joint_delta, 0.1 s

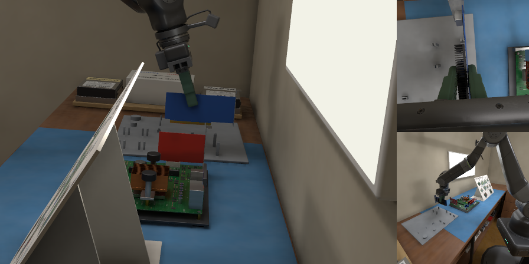R joints 11 42 79 -13 41 31, 645 -210 883, 28 -20 -94, -55 -84 2, 16. Torso joints 379. Base. Camera -111 -1315 1171, 56 79 -26, 83 -56 7

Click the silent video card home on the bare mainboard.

R522451501520543458484 B500500500
